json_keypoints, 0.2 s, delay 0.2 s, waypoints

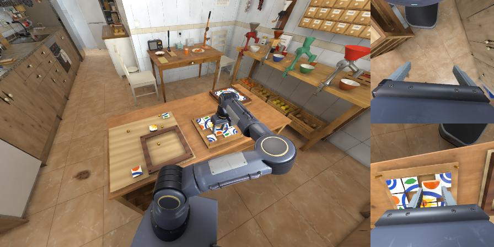R -116 -594 88, 1 0 -100, 86 51 1, 48. L 404 184 324, 0 0 -100, 0 100 0, 110. Base. Head -79 47. Camera -15 -79 666, 13 -67 -73, -98 -20 0
{"right": {"points": [-116.7, -594.2, 208.0, -145.2, -611.3, 87.8, -87.0, -576.4, 88.2]}, "left": {"points": [404.4, 183.6, 444.0, 404.3, 248.6, 324.0, 404.2, 118.6, 324.0]}, "base": [0.0, 0.0, 0.000], "head": [-1.373, 0.820]}

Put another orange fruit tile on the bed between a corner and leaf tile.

{"right": {"points": [-133.5, -598.4, 182.1, -158.6, -614.2, 62.2, -109.2, -582.2, 62.1]}, "left": {"points": [404.5, 183.7, 443.7, 404.3, 248.7, 323.7, 404.3, 118.7, 323.8]}, "base": [0.5, 0.7, 0.001]}
